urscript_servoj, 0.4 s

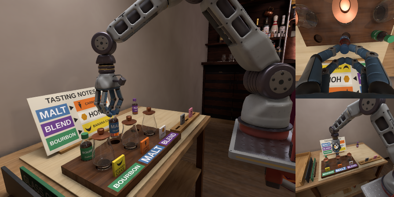R joints -30 33 92 0 54 -55, 811 299 154, 1 0 -100, 8 100 0, 16, tips 18 -16 146, 18 15 146, -18 6 142, -18 -5 142. Torso joints 378. Base. Camera 361 754 336, 51 -84 -21, -86 -51 -3
servoj([-0.5247, 0.5786, 1.6113, -0.0033, 0.9443, -0.9632])
rq_move(223)
set_thumb([0.018, -0.016, 0.146])
set_index([0.018, 0.015, 0.146])
set_middle([-0.018, 0.006, 0.142])
set_ring([-0.018, -0.005, 0.142])
set_torso([0.378])
set_base([0.000, 0.000, 0.0000])

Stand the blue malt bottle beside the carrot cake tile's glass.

servoj([-0.5390, 0.5954, 1.6150, -0.0015, 0.9270, -0.9956])
rq_move(254)
set_thumb([0.018, 0.000, 0.139])
set_index([0.018, -0.006, 0.136])
set_middle([-0.018, -0.004, 0.137])
set_ring([-0.018, 0.006, 0.137])
set_base([0.000, 0.000, -0.0001])
